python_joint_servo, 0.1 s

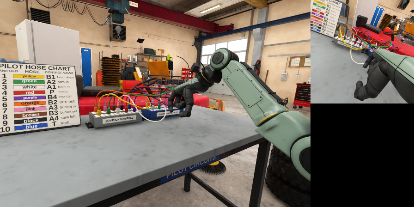R joints 18 -3 135 14 -90 10, 517 -52 949, 14 26 -96, 95 -30 6, 33, tips 21 20 133, 21 92 134, 8 52 89, -13 49 80. Torso joints 650. Camera 133 435 1100, 71 -68 -18, -69 -73 4
arm.servo_j([0.316, -0.051, 2.352, 0.242, -1.576, 0.171])
arm.gripper.move(0.033)
arm.move_thumb(0.021, 0.020, 0.133)
arm.move_index(0.021, 0.092, 0.134)
arm.move_middle(0.008, 0.052, 0.089)
arm.move_ring(-0.013, 0.049, 0.080)
torso.move(0.650)

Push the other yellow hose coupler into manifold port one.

arm.servo_j([0.462, -0.046, 2.329, 0.369, -1.615, 0.149])
arm.move_index(0.021, 0.093, 0.135)
arm.move_middle(0.007, 0.052, 0.089)
